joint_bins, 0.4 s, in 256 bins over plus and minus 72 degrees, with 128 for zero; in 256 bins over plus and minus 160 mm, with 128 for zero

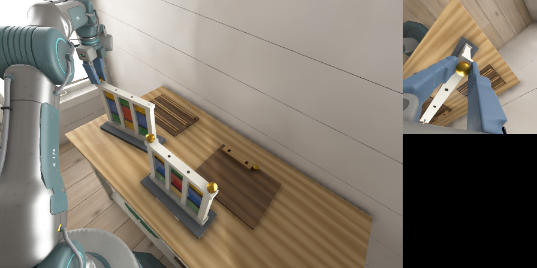R joints -46 51 49 0 80 111, 531 520 1016, 0 0 -100, 91 42 0, 27. Torso joints 144. Base. Camera 141 -202 1500, 60 32 -73, 56 -82 11

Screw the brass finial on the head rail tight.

128 127 130 128 126 142 0 128 128 128 128
